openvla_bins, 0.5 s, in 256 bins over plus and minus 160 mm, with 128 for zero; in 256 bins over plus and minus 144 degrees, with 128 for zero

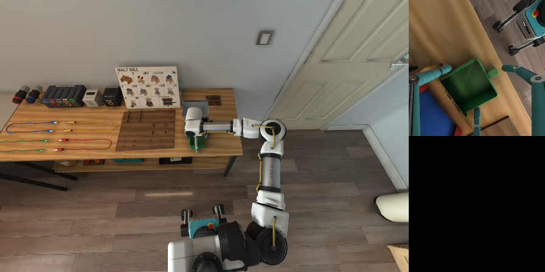R -49 40 1036, 1 47 88, -85 47 -24, 128, tips 0 -71 199, 61 35 200, -61 35 199. Base. Camera 978, 0 -47 -88

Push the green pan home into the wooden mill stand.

129 164 89 128 117 107 187 128 128 128 128 128 128 128 128 128 128 128 128
